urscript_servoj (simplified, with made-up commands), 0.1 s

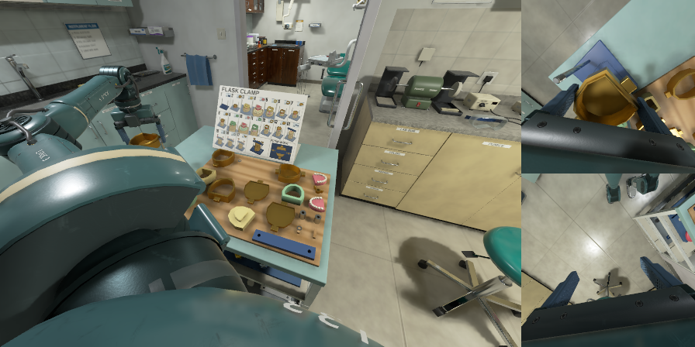R joints -20 138 36 111 -46 80 -139, 384 -243 326, 0 0 -100, 0 100 0, 110. L joints 97 110 -86 60 -98 98 19, 135 772 174, 0 1 -100, 94 -35 0, 101. Torso joints 437. Base. Head 50 40. Camera 83 67 514, 49 59 -65, 77 -64 0
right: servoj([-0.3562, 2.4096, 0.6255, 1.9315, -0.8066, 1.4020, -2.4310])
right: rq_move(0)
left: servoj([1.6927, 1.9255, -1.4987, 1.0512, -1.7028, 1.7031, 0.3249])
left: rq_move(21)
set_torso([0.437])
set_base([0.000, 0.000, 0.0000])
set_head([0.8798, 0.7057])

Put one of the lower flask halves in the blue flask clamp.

right: servoj([-0.3556, 2.4064, 0.6234, 1.9330, -0.8087, 1.4016, -2.4320])
left: servoj([1.6959, 1.9368, -1.5809, 1.0656, -1.6640, 1.6341, 0.3324])
left: rq_move(46)
